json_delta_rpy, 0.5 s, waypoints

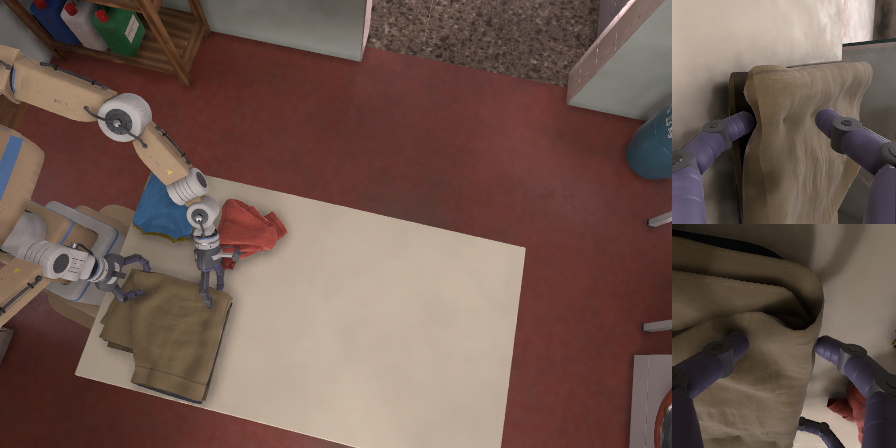R 386 29 59, 29 12 -95, -18 98 7, 47, tips 0 -34 146, 0 30 147. L 584 68 66, 35 -72 -60, 11 -60 79, 44, tips 0 31 146, 0 -29 146. Base. Camera 927 66 1263, -11 25 -96, 91 41 0

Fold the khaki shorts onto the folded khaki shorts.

{"right": {"position": {"x": -0.5, "y": 5.3, "z": 4.9}, "rotation": {"roll": 2.9, "pitch": 0.2, "yaw": 0.0}, "grip": 0.00, "thumb": {"thumb_x": 0.0, "thumb_y": 22.5, "thumb_z": -5.0}, "index": {"index_x": 0.0, "index_y": -28.1, "index_z": -8.0}}, "left": {"position": {"x": -2.3, "y": 11.8, "z": 4.7}, "grip": 0.34, "thumb": {"thumb_x": 0.0, "thumb_y": -1.5, "thumb_z": 0.1}, "index": {"index_x": 0.0, "index_y": -0.1, "index_z": -0.1}}, "base": {"forward": 0.3, "left": -0.4, "turn_left": 0.0}}
